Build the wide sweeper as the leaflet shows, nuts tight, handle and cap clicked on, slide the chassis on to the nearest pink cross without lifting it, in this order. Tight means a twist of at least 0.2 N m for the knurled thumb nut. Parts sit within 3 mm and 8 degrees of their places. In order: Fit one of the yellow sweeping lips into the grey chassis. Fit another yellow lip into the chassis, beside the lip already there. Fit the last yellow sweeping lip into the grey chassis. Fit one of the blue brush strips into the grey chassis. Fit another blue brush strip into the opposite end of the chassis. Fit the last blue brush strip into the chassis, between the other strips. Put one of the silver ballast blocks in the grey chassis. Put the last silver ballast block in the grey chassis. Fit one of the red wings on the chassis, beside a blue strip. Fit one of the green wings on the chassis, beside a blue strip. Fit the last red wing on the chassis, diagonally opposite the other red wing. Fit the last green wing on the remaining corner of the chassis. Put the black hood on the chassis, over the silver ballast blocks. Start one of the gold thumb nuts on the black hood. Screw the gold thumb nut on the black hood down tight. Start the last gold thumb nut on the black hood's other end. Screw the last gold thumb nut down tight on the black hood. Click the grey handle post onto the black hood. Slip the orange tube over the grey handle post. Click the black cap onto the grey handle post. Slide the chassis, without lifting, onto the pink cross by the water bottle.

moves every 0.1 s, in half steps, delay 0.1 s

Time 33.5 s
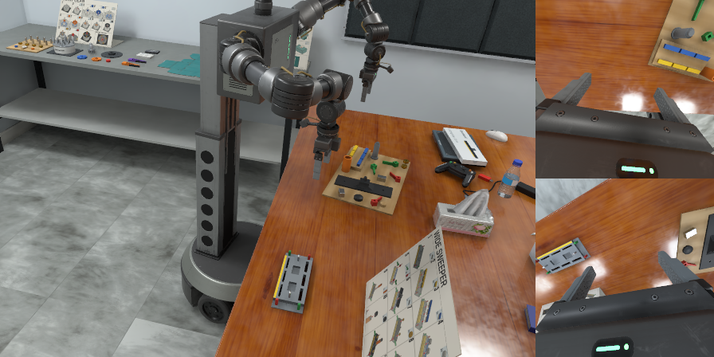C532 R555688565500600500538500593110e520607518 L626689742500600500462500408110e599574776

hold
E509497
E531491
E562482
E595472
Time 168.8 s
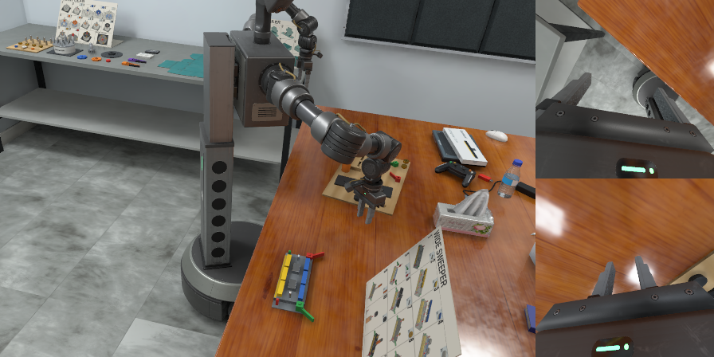C532 R602734569500600499458501591036e565641528 L557701810500600500523500403110e510593819

R561500593500524500500e595502562
R562500594501524501500e593502571
R559500592501524501500e584502571
R561500593501524499500
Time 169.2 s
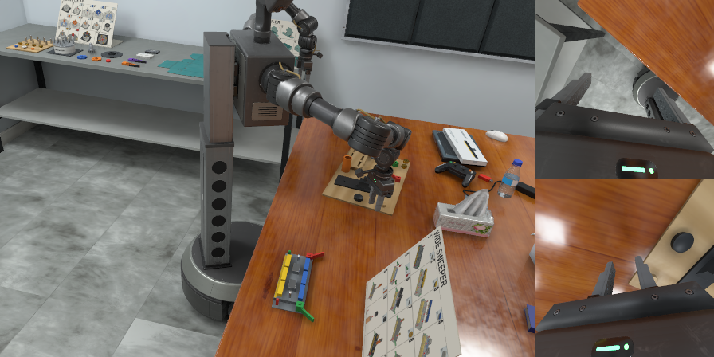C532 R616734589499600500475500597036e586641543 L558701810500600500523500403110e510593819

R559498592500524497500
R561496596500522500500
R559500592500520500500
R561500593500516500500
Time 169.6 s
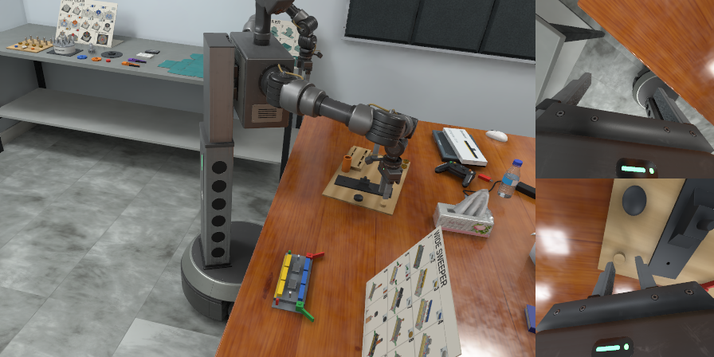C532 R629734609499600500492500600036e600643562 L557701810500600500523500403110e509593819

R561500593501514499500
R561498593501514499500
R561498593500518500500e539496608
R558494590500524500500e536484611
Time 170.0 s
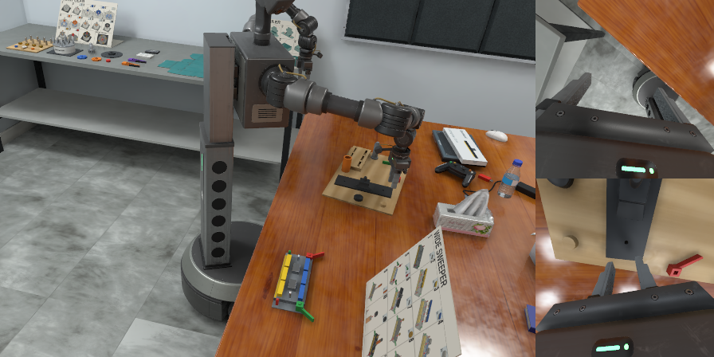C532 R642734629499600500504500600036e610644583 L557701810500600500523500403110e510593819

R555488587500530497500e527484605
R547486572500530497500e517492590
R540486560501526499500e512496577
R525506537500518500500
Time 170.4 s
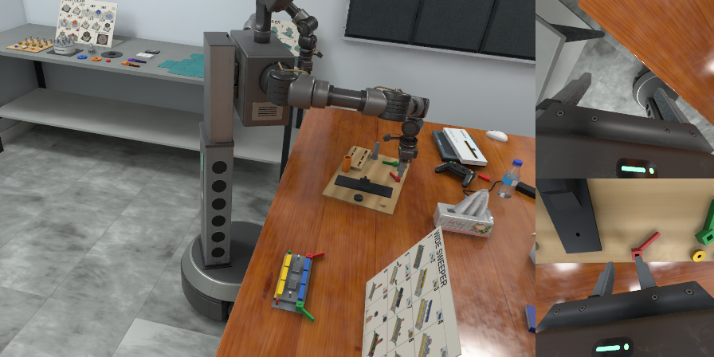C532 R652732646499600500525500597036e614641604 L557701810500600500523500403110e510592819

R513516518499510499500
R507510507
hold
hold
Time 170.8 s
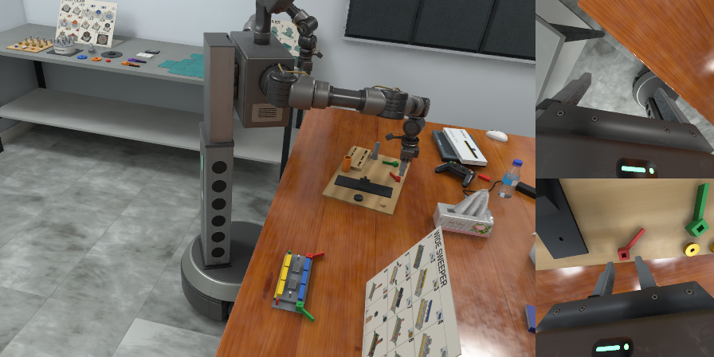C532 R654734648500600500529500596036e614643608 L557701810500600500523500403110e509593819

hold
R497514500500502500500
R497530500
R499536499
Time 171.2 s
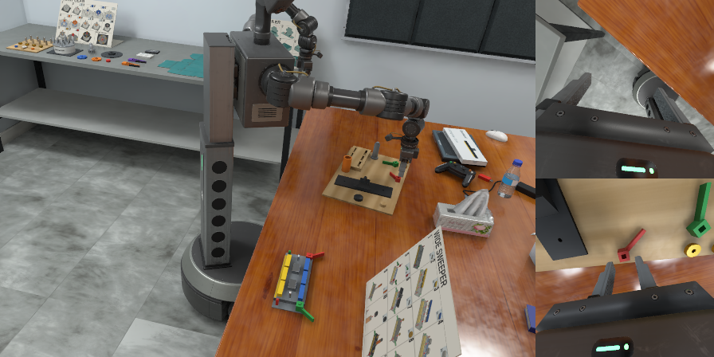C532 R654736648500600500530500595036e614644608 L557701810500600500523500403110e509593819

R501530499
R500518500
hold
R499500499
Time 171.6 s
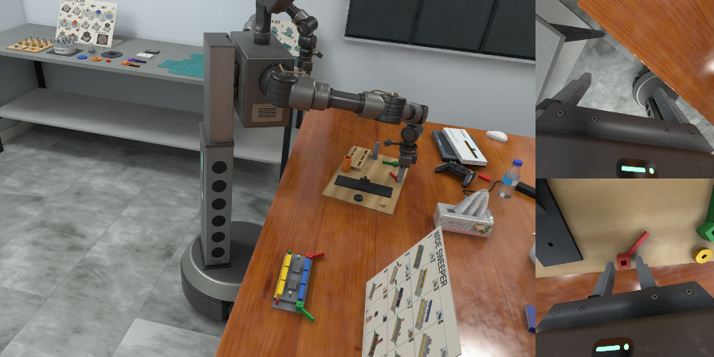C532 R654741648500600500530500595036e614648610 L557701810500600500523500403110e509593819

R499500499500500500464
hold
R500500500
hold
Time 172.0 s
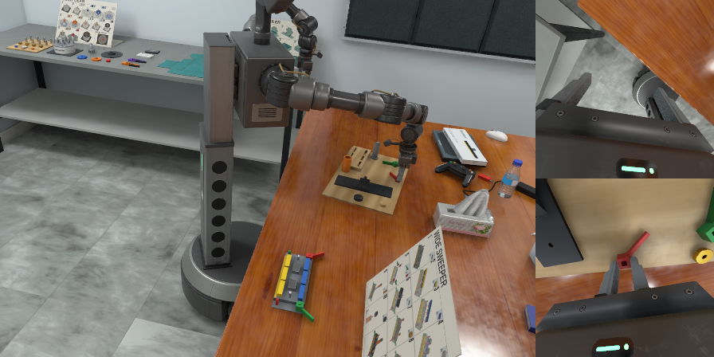C532 R654741648500600500530500595020e614648609 L557701810500600500523500403110e509593819

hold
hold
R498484496
R494468492500496500500
R482462475500488500500
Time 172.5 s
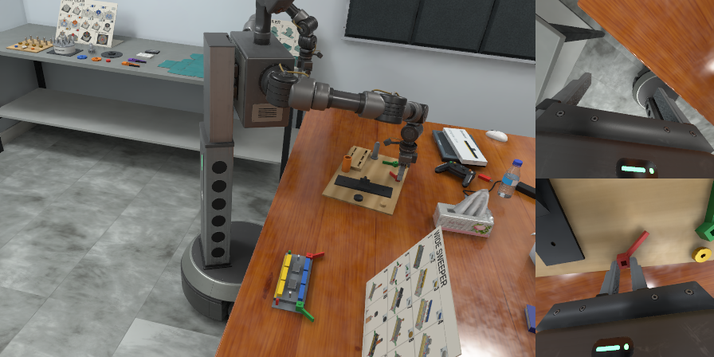C532 R653738647500600499529501596019e614646607 L557701810500600500523500403110e509593819

R470464456501478501500
R457472435501470501500
R450480422500464500500e484474403
R444484414500466500500e476476397
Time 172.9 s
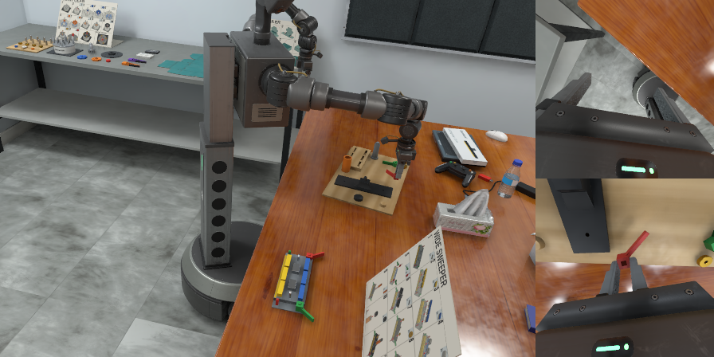C532 R645732635501600500508500600019e612640589 L557701810500600500523500403110e509593819

R441484411500472503500e469482399
R438488408500480503500e463486399
R436490407499484501500
R438492408500486500500
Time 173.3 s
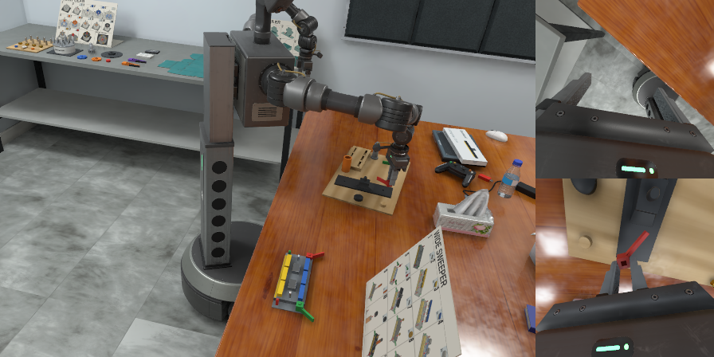C532 R634729618500600500493500600019e606638572 L557701810500600500523500403110e510593819

R436494407500488500500
R438496406499488501500
R439496410500486503500
R439496410501482501500
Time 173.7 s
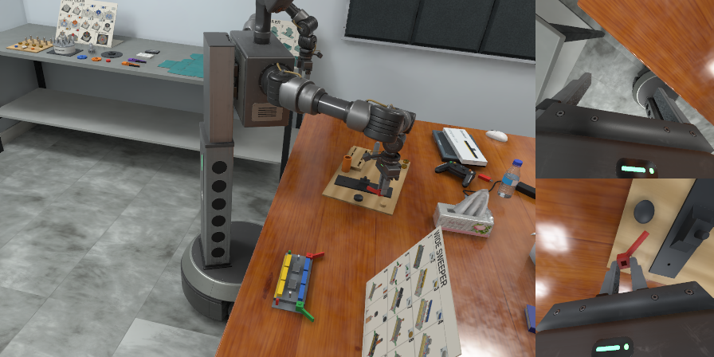C532 R619728595500600500481500598019e590637547 L557701810500600500523500403110e510593819

R439496407500480500500
R438496408500478500500
R438496408499476501500
R436498407499476501500
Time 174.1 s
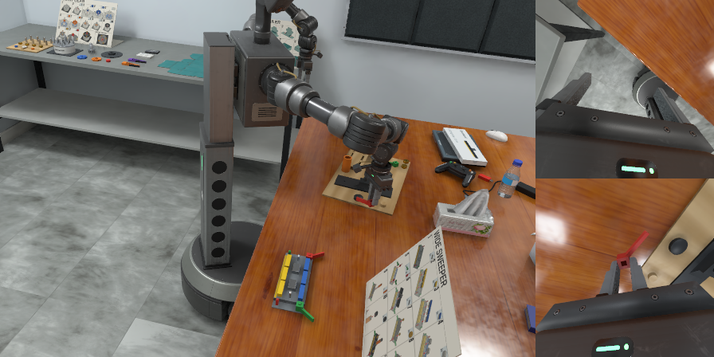C532 R607727578500600501467500595019e575637535 L557701810500600500523500403110e510593819

R436498407500476500500
R435498409500476500500
R435498411500478500500
R432498414499478501500
